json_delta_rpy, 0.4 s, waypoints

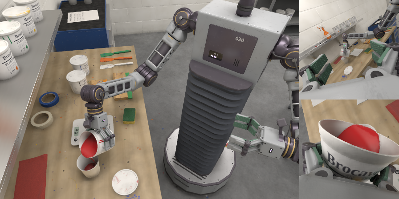R 711 -266 140, 37 35 -86, 16 -94 -31, 104. L 486 181 364, 16 -98 -7, -97 -14 -22, 112. Camera 976 205 933, -56 -42 -72, -59 80 0

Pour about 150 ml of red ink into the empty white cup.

{"right": {"position": {"x": -0.7, "y": 0.1, "z": 2.3}, "rotation": {"roll": 0.1, "pitch": 1.4, "yaw": 0.0}, "grip": 0.89}, "left": {"position": {"x": -0.2, "y": 0.2, "z": 0.1}, "rotation": {"roll": 0.0, "pitch": -0.1, "yaw": 0.0}}}
